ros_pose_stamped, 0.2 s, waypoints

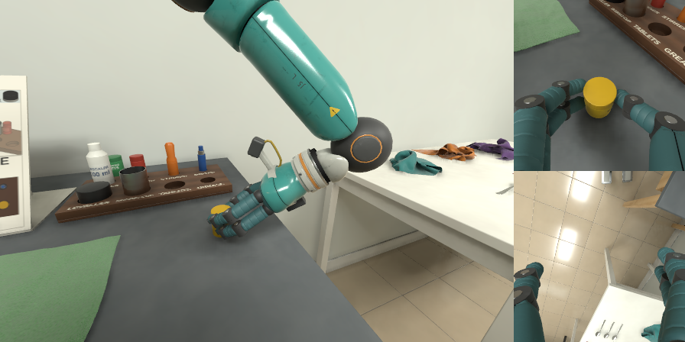R 394 -195 1211, 0 0 -100, 0 100 0, 126, tips 0 -75 146, 12 74 147, -12 74 147. L 341 318 887, -47 68 -56, 82 57 1, 30, tips 0 25 146, 12 -22 147, -12 -23 147. Base. Head 46 21. Camera 173 67 1079, 65 67 -35, 72 -70 0
right_pose: {position: {x: 0.3938, y: -0.1955, z: 1.2111}, orientation: {x: 0.000, y: 1.000, z: 0.001, w: 0.001}}
right_gripper: {position: 0.1261}
right_thumb: {thumb_x: 0.0000, thumb_y: -0.0749, thumb_z: 0.1456}
right_index: {index_x: 0.0115, index_y: 0.0736, index_z: 0.1467}
right_middle: {middle_x: -0.0115, middle_y: 0.0736, middle_z: 0.1467}
left_pose: {position: {x: 0.3411, y: 0.3184, z: 0.8866}, orientation: {x: -0.406, y: -0.785, z: -0.222, w: 0.413}}
left_gripper: {position: 0.0302}
left_thumb: {thumb_x: 0.0000, thumb_y: 0.0247, thumb_z: 0.1458}
left_index: {index_x: 0.0115, index_y: -0.0222, index_z: 0.1470}
left_middle: {middle_x: -0.0115, middle_y: -0.0229, middle_z: 0.1468}
base: {forward: 0.0000, left: 0.0000, turn_left: 0.000}
head: {pan: 0.799, tilt: 0.360}

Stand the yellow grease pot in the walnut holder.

left_pose: {position: {x: 0.3410, y: 0.3212, z: 0.8976}, orientation: {x: -0.406, y: -0.785, z: -0.222, w: 0.413}}
left_gripper: {position: 0.0155}
left_thumb: {thumb_x: 0.0000, thumb_y: 0.0177, thumb_z: 0.1441}
left_index: {index_x: 0.0115, index_y: -0.0154, index_z: 0.1451}
left_middle: {middle_x: -0.0115, middle_y: -0.0174, middle_z: 0.1457}
